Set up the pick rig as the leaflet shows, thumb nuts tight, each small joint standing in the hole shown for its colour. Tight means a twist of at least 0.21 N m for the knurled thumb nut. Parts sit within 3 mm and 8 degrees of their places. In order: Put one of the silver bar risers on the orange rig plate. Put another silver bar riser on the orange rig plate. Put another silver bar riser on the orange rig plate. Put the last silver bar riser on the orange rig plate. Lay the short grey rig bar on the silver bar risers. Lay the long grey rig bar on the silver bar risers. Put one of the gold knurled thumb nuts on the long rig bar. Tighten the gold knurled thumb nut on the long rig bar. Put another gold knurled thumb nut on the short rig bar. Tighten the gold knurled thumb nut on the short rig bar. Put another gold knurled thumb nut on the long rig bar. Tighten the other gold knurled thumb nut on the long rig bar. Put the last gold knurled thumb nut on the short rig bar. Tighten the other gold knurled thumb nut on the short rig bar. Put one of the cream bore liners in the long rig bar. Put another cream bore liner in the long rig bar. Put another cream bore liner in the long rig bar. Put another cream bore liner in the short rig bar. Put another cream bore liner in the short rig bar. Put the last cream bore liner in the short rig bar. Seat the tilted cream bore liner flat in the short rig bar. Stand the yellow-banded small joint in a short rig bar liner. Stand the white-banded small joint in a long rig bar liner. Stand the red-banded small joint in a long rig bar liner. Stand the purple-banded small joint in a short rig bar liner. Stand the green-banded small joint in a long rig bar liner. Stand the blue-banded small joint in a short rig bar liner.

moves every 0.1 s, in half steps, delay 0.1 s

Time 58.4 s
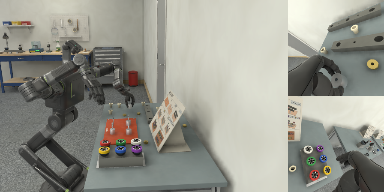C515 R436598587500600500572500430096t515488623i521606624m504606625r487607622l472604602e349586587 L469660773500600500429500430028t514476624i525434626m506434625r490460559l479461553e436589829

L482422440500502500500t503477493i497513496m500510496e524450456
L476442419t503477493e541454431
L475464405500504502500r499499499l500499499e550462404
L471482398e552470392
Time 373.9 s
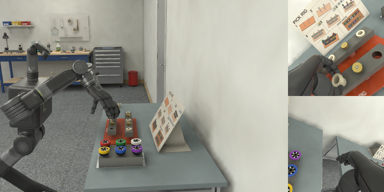C515 R454599532500600500591500459096t515488623i521606624m504606625r487607622l472604602e371583502 L445652670501600501400501500026t515474624i524433625m506432625r490457556l478458551e392585742

L496510501
L496514503
L496516501
L498512500t503486496i499508498m499509497
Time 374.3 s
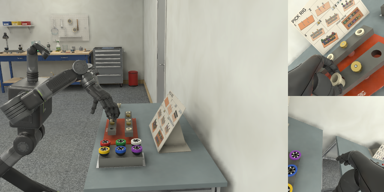C515 R454599532500600500591500459096t515488623i521606624m504606625r487607622l472604602e371583502 L445655670500600501400500500017t516468623i523436624m506436624r490457556l478458551e393587742

L498510500t501488497
L496508503t500494498i500503499m500503499
L496508503t500499500i500499500m501499500
Lt500501500i500498500m501499500
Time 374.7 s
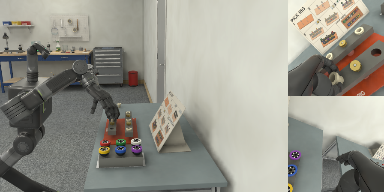C515 R453598532500600500591500459096t515488623i521606624m504606625r487607622l472604602e371583502 L445656670501600501400501500017t515467623i523436624m506435624r490457556l478458551e393587742

Lt500502500i500498500m500499500
Lt500503500i500497500m500498500
Lt501503500i500497500m500497500
Lt500510501i500492501m500491500r500500503l500501503
